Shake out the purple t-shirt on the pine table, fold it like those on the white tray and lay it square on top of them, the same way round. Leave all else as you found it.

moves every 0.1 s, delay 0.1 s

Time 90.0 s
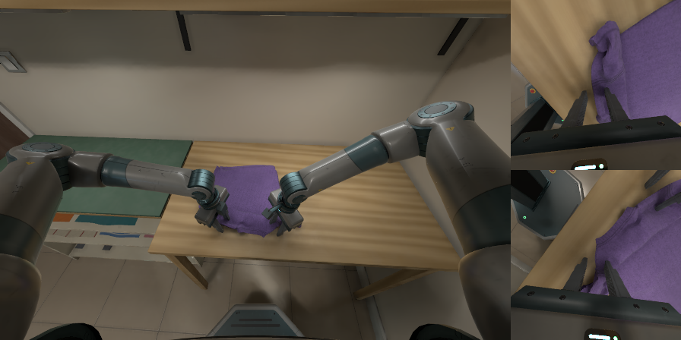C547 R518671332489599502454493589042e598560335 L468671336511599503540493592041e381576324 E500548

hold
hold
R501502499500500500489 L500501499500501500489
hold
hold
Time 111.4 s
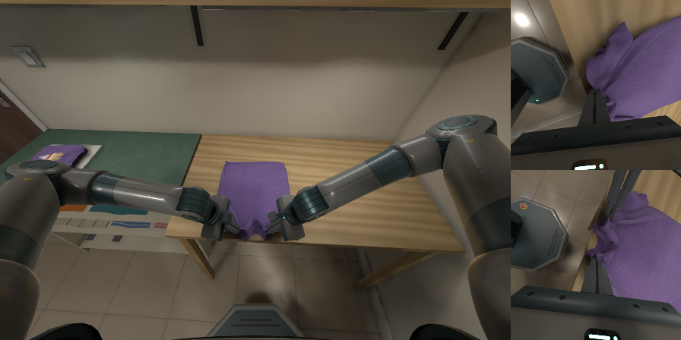C547 R512665327468593515487479597017e609564329 L481665328532593515515479597024e377584318 E500548

R502495498 L499495499
R503490497 L497490498
R504485496500500500503 L496485496500500500503
R506478495 L494477495e493483501
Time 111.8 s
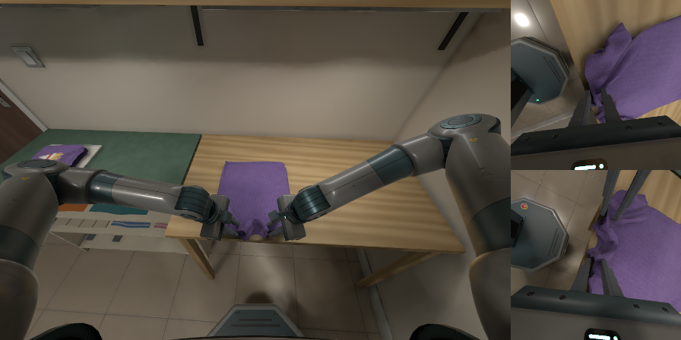C547 R513663327468593515487480597029e610562329 L481663327532593515515479597029e375583318 E500548

R507472494 L493472494e492480501
R510471494 L490471495e490476500
R512473495500500500504 L489473495499500500504e488479497
R516477498500500498500 L486477498499500501500
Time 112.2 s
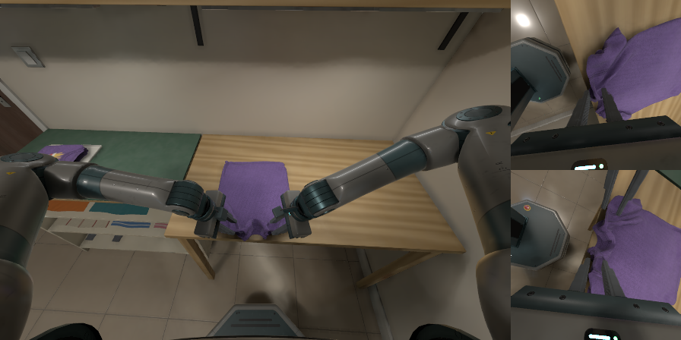C547 R516654325468593516487479597033e614555327 L478655326533593516515479597033e372576318 E500548

R521481502499500497504 L482481501498500503504
R530484505497500494500e514465491 L477484505497500506500
R537486508496500492505e516467488 L472485509496500509505
R544486512495500489500e518470486 L468486512495500511500
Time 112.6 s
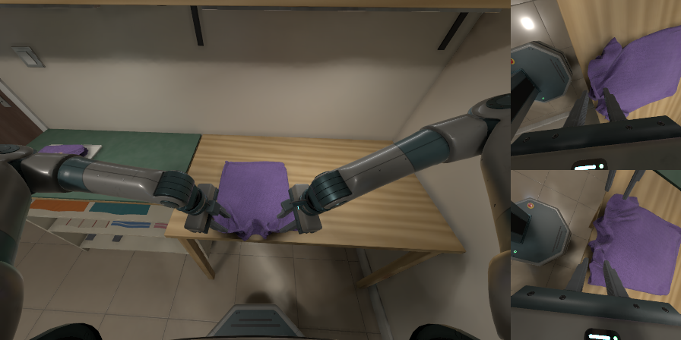C547 R523648326472595514486482597042e619545324 L471648327529595513516482597042e368568317 E500548

R548487513494500487504e520480484 L466487513494500513504
R550488515493500487500 L464488515494500513500
R549489514493500486503 L465489515494500514503
R545491514494500487500 L468490514494500513500
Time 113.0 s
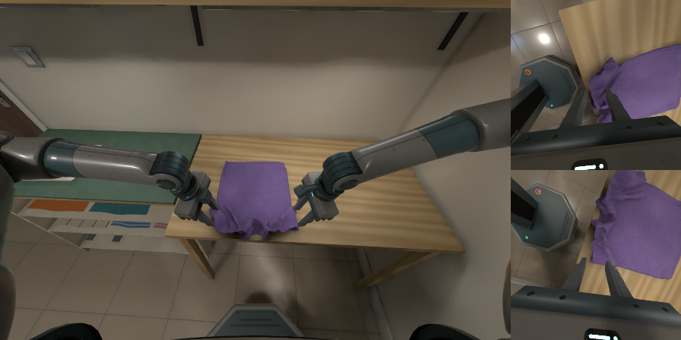C547 R539644331485599507484490598049e625538318 L460644332515599507518490598049e367560317 E500548

R540492512495500488500e509496492 L472492513495500512500
R531494509496500491500e507503494 L478494509496500509500
R522495506497500493500 L484495506497500507500
R513497503 L491497503
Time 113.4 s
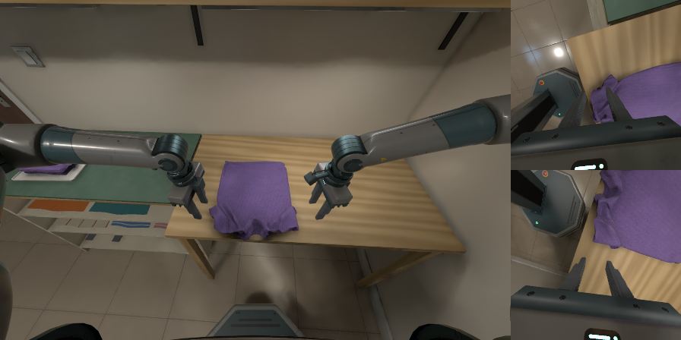C547 R552642335497600501484498599049e628537316 L451642336503600501518498598049e368555318 E500548

hold
hold
hold
hold
